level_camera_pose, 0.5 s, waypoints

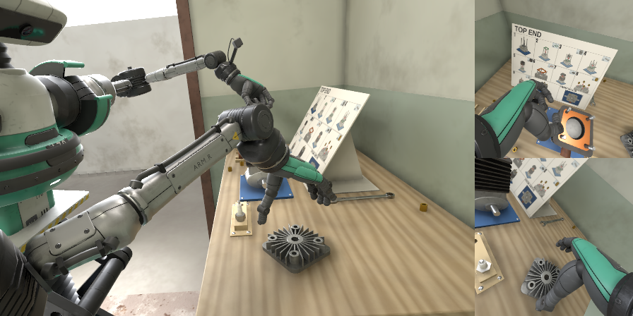R 81 262 472, -3 99 11, 87 -2 50, 96, tips 16 -20 118, 21 114 120, 4 114 121, -12 115 117, -28 112 97. L 65 121 844, 19 77 -61, -82 -21 -53, 13, tips 18 -27 106, 18 -67 107, 6 -44 74, -10 -40 66, -22 -39 60. Base. Camera 347, -3 30 95, 100 9 0
R520565368497599511587498550096t500500500i500500500m500500500r500500500l500500500 L516530461519577439418479447013t500500500i500500500m500500500r500500500l500500500 B500500500

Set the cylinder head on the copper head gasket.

R520571365500600500585500553096m500501500r500501500 L518535467507564424404484478014t500500501m500500499l500500499
